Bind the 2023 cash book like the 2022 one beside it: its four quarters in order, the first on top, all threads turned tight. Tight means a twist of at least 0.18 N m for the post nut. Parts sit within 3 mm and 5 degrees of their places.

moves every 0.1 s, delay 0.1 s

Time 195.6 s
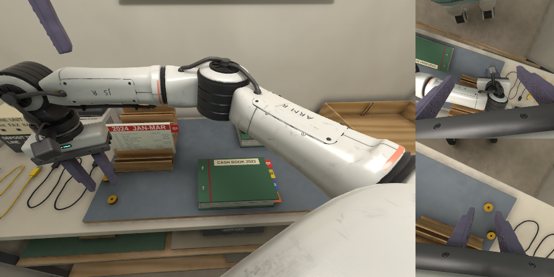C543 R432599310501600498406500466041e507536317 L451513289500600500413500451128e428469221 E470543

R498523500500495501500
R499513500499497501500
hold
hold
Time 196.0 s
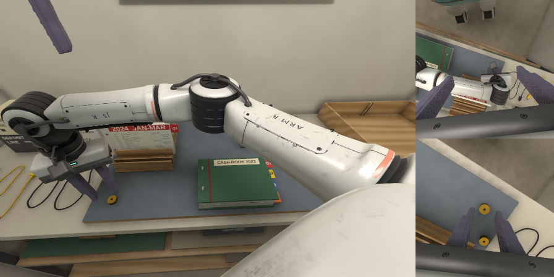C543 R430609310500600500410500457041e505540315 L451513289500600500413500451128e428469221 E470543

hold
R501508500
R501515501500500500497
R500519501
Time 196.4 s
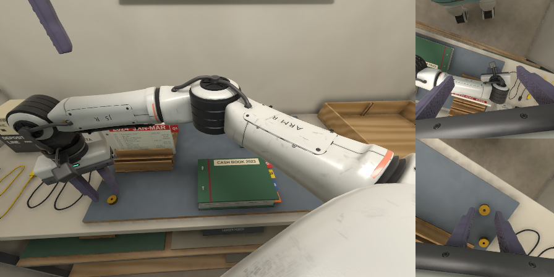C543 R430611310500600500410500457041e505541316 L451513289500600500413500451128e428469221 E470543

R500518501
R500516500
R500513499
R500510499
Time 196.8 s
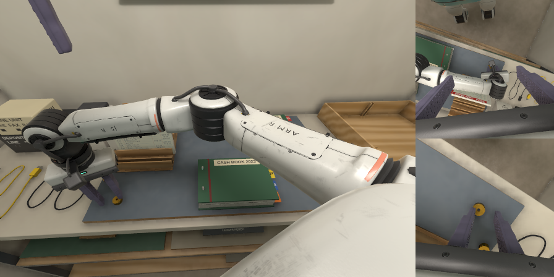C543 R430618310500600500410500457038e505545315 L451513289500600500413500451128e428469221 E470543

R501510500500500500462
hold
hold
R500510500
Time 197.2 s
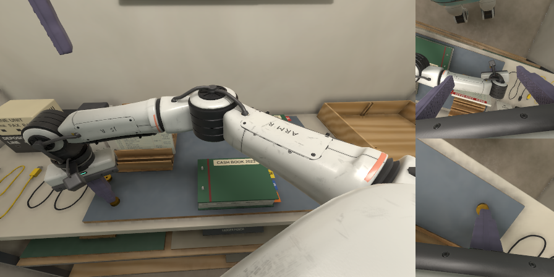C543 R430618310500600500410500457000e504545315 L451514289500600500413500451128e427469221 E470543

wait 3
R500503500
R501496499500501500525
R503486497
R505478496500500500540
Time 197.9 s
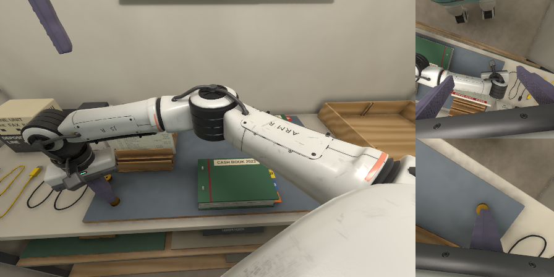C543 R430617310500600500409500458000e505544315 L451513289500600500413500451128e428469221 E470543

R506481496500500500538
R505487497
hold
hold
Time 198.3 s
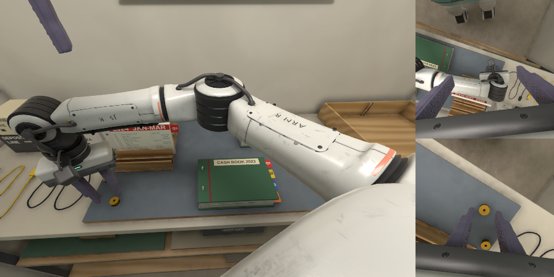C543 R433609308500600500409500458042e507540317 L451513289500600500413500451128e428469221 E470543

R500500500
hold
R500501500
R499507500
R499515501
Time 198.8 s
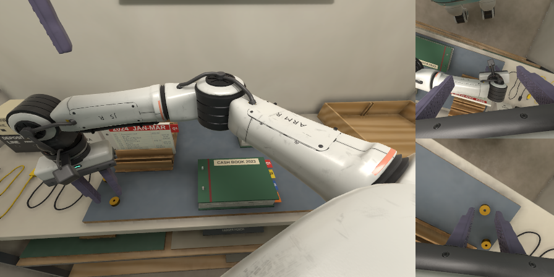C543 R433610308500600500409500458042e507540317 L451513289500600500413500451128e428469221 E470543

R499519501
R499519501
R499516501
R500513500
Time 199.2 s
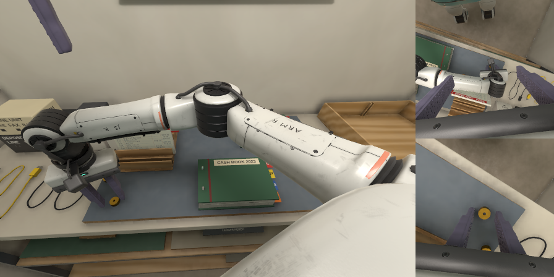C543 R432617309500600500409500458042e507544317 L451513289500600500413500451128e428469221 E470543

R500507500
R500502500
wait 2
R500500500500500500460
R500500500500500500460
R500500500500500500460
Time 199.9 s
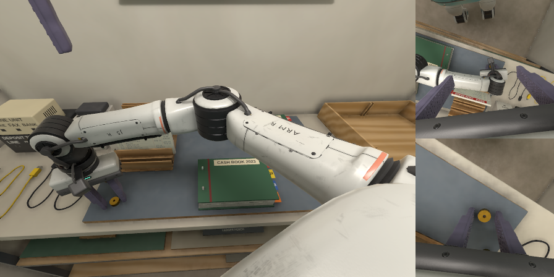C543 R432620309500600500409500458042e507546317 L451513289500600500413500451128e428469221 E470543

hold
R500500500500500500473
hold
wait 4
R500489500500496500500
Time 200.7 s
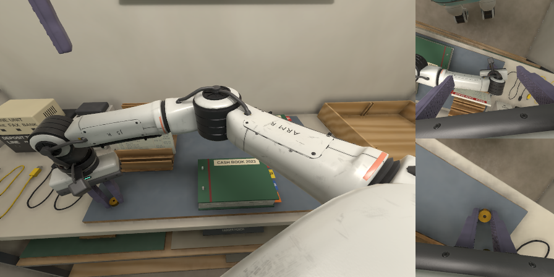C543 R432620309500600500409500458024e507546317 L451513289500600500413500451128e428469221 E470543

R500476500500492500500
R500463500500488500500
R502456500500486500500
R510461501500485500500
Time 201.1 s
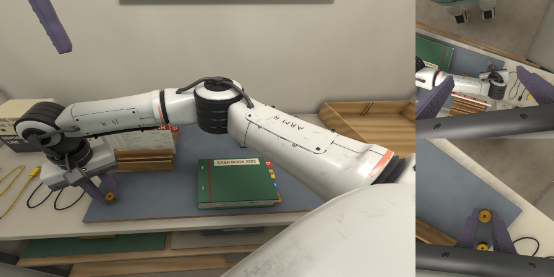C543 R432610309500600500415500448024e507541317 L451513289500600500413500451128e428469221 E470543

R520472501500484500500
R533485503499484499500
R545495504499484499500
R552500504500484500500
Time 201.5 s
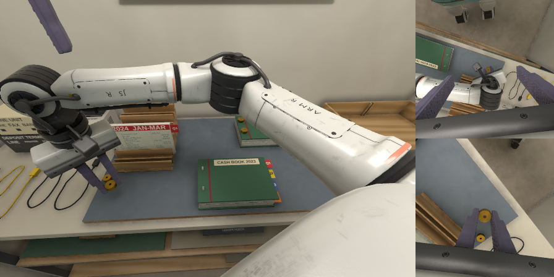C543 R441597309500600500430500429024e515534323 L451514289500600500413500451128e428469221 E470543

R554501503500484499500
R555500503499484499500
R555500504499484499500
R555501504500484499500
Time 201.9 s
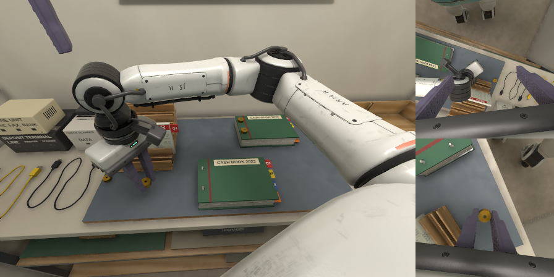C543 R464597311499600500450500414024e537535332 L451514289500600500413500451128e428469221 E470543

R554501504500484498500
R549501503499484498500
R541502502499485499500
R527506502500487499500
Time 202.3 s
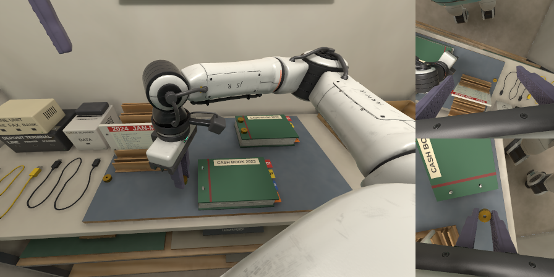C543 R487597312499600500472500404024e559536335 L451513289500600500413500451128e428469221 E470543

R514509501500491499500
R505506500500496499500
R501502500500499500500
R500500500
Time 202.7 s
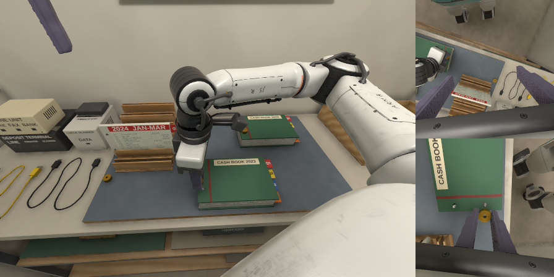C543 R496600313500600500486500401024e567538334 L451514289500600500413500451128e428469221 E470543

hold
R500501500
R504505500
R507510500
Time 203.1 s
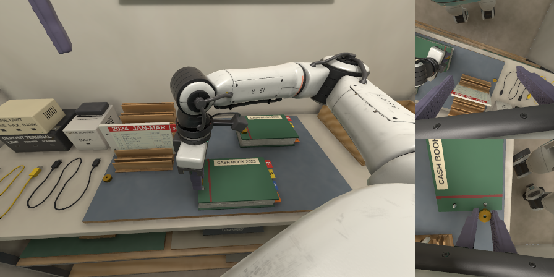C543 R496600313500600500486500401024e568538334 L451513289500600500413500451128e428469221 E470543

R507511500
R506511499
R503509499
R501507500500504500500
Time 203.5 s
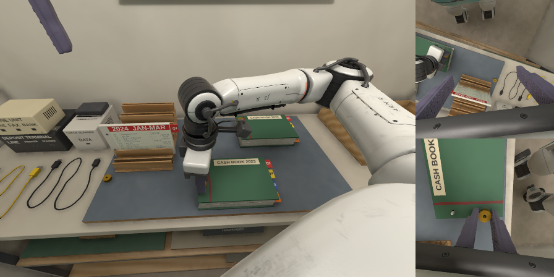C543 R498605313500600500486500401024e571540334 L451513289500600500413500451128e428469221 E470543

R500504501500524500500
R500502501500546500500
R500501501500556500500
R500501501500557500500
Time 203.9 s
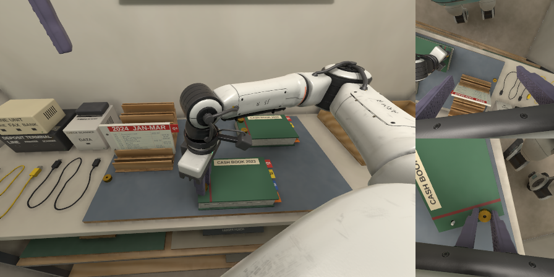C543 R499607313500600500452500412025e571542334 L451513289500600500413500451128e428469221 E470543

R500501501500557500500e499498500
R500501501500558500500
R500501501500558500500
R500501501500557500500
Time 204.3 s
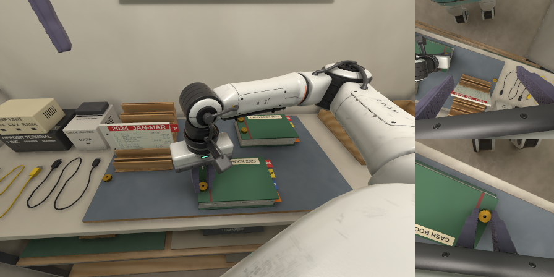C543 R499606313500600500402500481025e571541334 L451513289500600500413500451128e428469221 E470543

R500501501500557500500
R500501501500558500500
R501501501500558500500e502498500
R501501501500557500500
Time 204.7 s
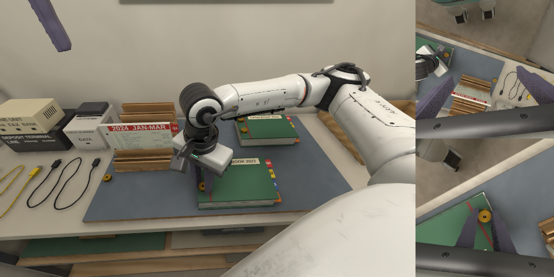C543 R498606313500600500423500564025e571542334 L451513289500600500413500451128e428469221 E470543

R501501501500557500500
R501501501500558500500
R501501501500558500500
R501501500500557500500
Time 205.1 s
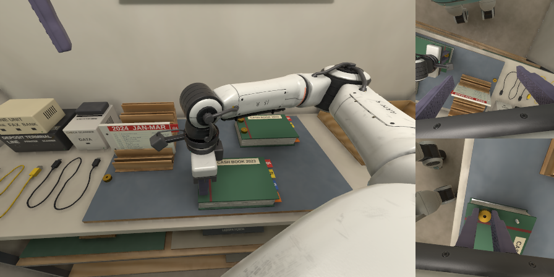C543 R498606313500600500500500600025e571542334 L451513289500600500413500451128e428469221 E470543

R501501500500557500500e501500500
R501501500499558500500
R501501500499558500500
R501501500500557500500e500499500
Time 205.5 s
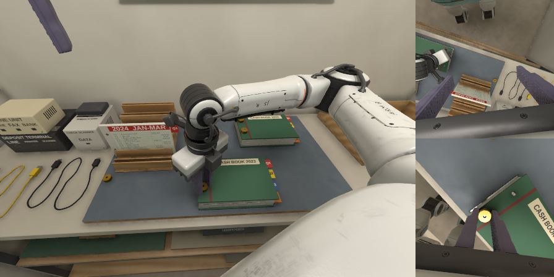C543 R499607313500600500577500564025e571543333 L451513289500600500413500451128e428469221 E470543

R500501500500557499500
R500501500500558500500
R500501500500558500500
R500501500500553500500
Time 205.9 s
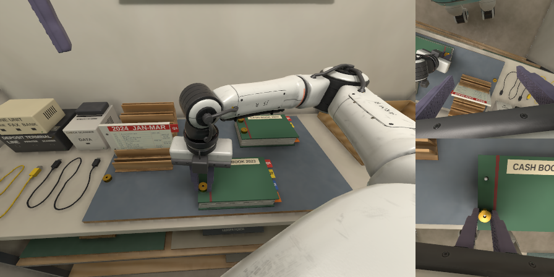C543 R498607313500600500598500481025e571543334 L451513289500600500413500451128e428469221 E470543

R500501500500533500500
hold
hold
R500501500500500500500
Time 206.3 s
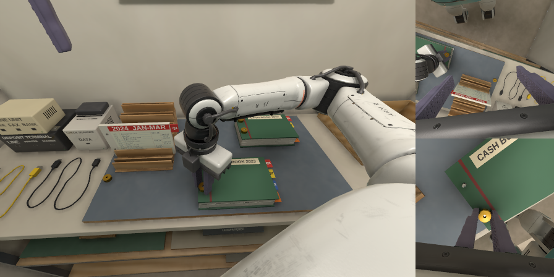C543 R499607313500600500576500435024e571544333 L451513289500600500413500451128e428469221 E470543

hold
R500501500500500500510
hold
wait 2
R500500500500495500500
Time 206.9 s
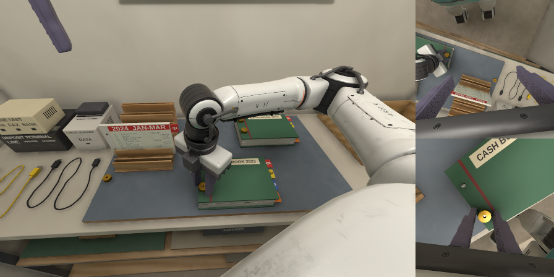C543 R499607313500600500576500435034e571544333 L451513289500600500413500451128e428469221 E470543

R500500500500475500500e500497500
R500500500500454500500
R500500500500445500500
R500500500500443500500
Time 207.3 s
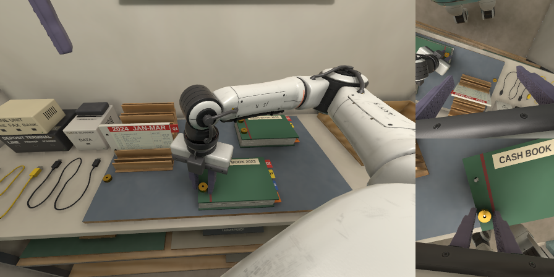C543 R499607313500600500597500477034e571544333 L451514289500600500413500451128e428469221 E470543

R500500500500442500500
R500500500500442500500e499496500
R500500500500443500500
R500500500500443500500
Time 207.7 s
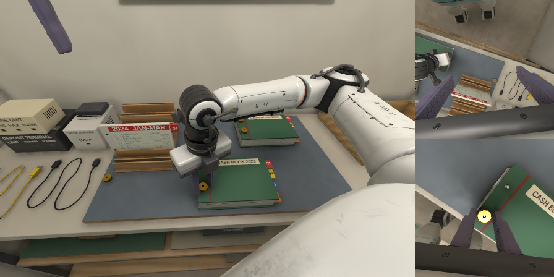C543 R499607313500600500579500561034e571543333 L451513289500600500413500451128e428469221 E470543

R500500500500443500500
R500500500500443500500
R500500500499442500500
R500500500499442500500e500495500
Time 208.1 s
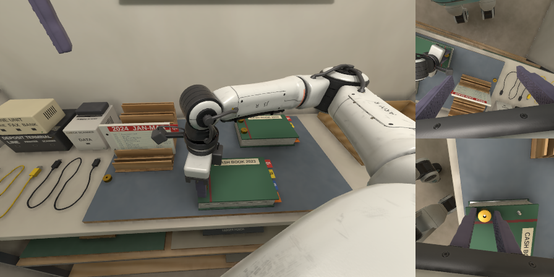C543 R499607313500600500504500600034e571543333 L451513289500600500413500451128e428469221 E470543

R500500500500443500500
R500499500500443500500
R500500500500443500500
R500500500500443500500
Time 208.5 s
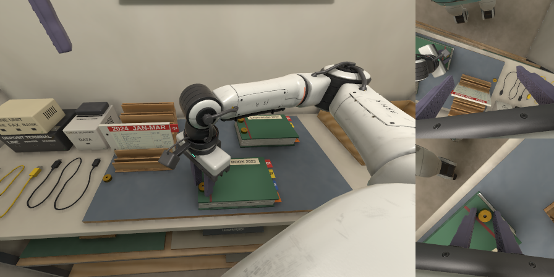C543 R499607313500600500426500567034e571542334 L451513289500600500413500451128e428469221 E470543

R500500500500442500500
R500500500500442500500
R500500500500443500500e500497500
R500500500500443500500
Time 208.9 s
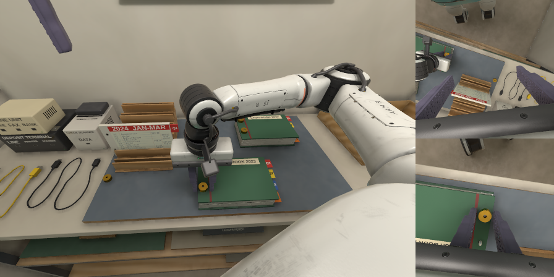C543 R499607313500600500401500485034e571542333 L451513289500600500413500451128e428469221 E470543

R500500500500443500500
R500500500500443500500
R500500500500442500500
R500500500500446500466
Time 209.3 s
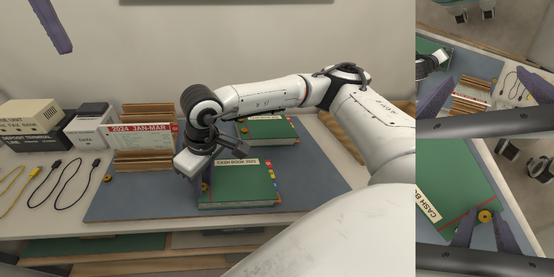C543 R499607313500600500448500414034e571542333 L451514289500600500413500451128e428469221 E470543

R500500500500467500500
hold
hold
R500500500500500500500
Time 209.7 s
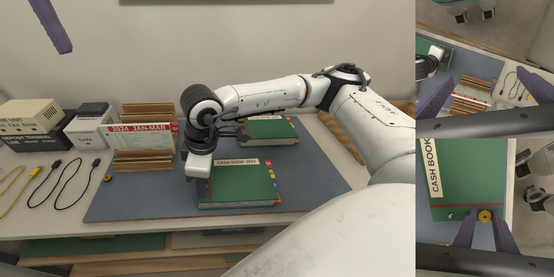C543 R499607313500600500486500401025e571542333 L451514289500600500413500451128e428469221 E470543

hold
R500500500500504500500e499497500
R500500500500524500500e499496500
R500500500500546500500
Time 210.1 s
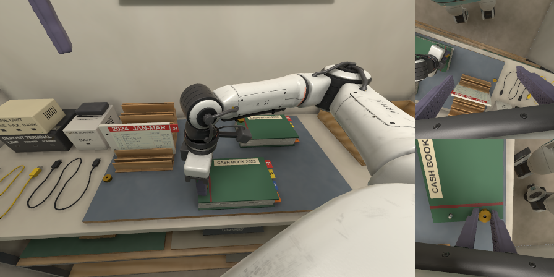C543 R499607313500600500479500402024e571542333 L451513289500600500413500451128e428469221 E470543

R500501501500556500500
R500501501500557499500
R500501501500557499500
R500501501500558500500
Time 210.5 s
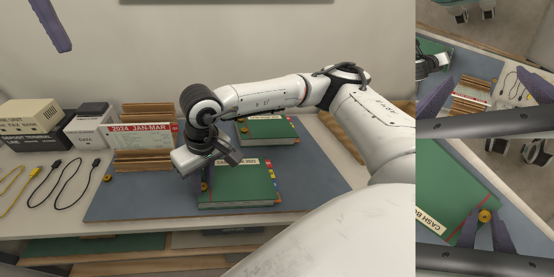C543 R498607313500600500413500450024e571542334 L451513289500600500413500451128e428469221 E470543

R500501501500558500500e501498500
R500501501500557500500
R500501501500557500500
R500501501500558500500
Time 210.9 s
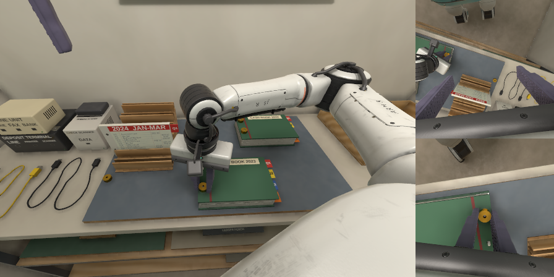C543 R498607313500600500406500535024e571542334 L451513289500600500413500451128e428469221 E470543

R500501501500558500500
R500501500500557500500e499498500
R500501500500557500500
R501501500500558500500
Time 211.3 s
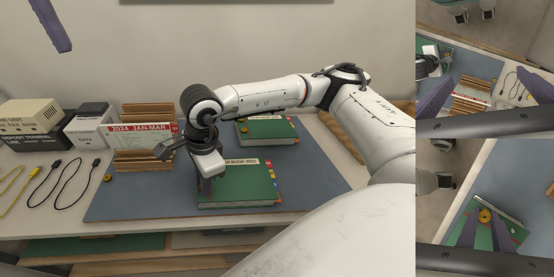C543 R498607313500600500467500594024e571542334 L451513289500600500413500451128e428469221 E470543

R501501500500558500500
R501501500500557500500
R500501500500557500500
R500501500499558500500e501500500
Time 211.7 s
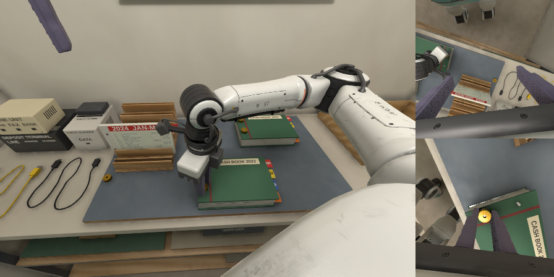C543 R499607313500600500552500585024e571543333 L451513289500600500413500451128e428469221 E470543

R500501500499558500500
R500501500500557500500
R500501500500557500500
R500501500500557500500e499499500
